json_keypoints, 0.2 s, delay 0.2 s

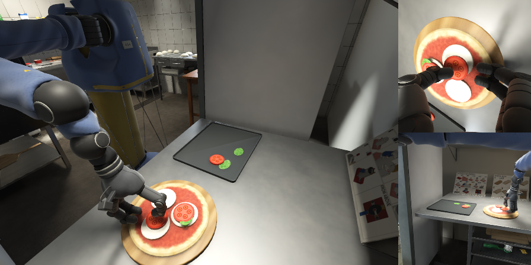R 681 -776 50, 30 6 -95, -93 -20 -30, 43, tips 0 -33 158, 15 32 160, -15 32 160. Base. Camera 946 -1019 516, -31 80 -52, 94 33 -4
{"arm": {"points": [645.7, -783.2, 164.2, 710.8, -770.1, 59.4, 652.1, -782.5, 40.3], "thumb": [0.0, -33.5, 158.0], "index": [15.2, 32.0, 160.0], "middle": [-15.2, 31.9, 160.2]}, "base": [0.0, 0.0, 0.000]}

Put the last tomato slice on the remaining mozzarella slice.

{"arm": {"points": [646.9, -781.4, 169.6, 711.3, -768.3, 64.7, 654.6, -780.3, 46.1], "thumb": [0.0, -30.6, 158.5], "index": [15.2, 29.6, 160.0], "middle": [-15.2, 29.4, 160.1]}, "base": [-0.1, 0.0, 0.000]}
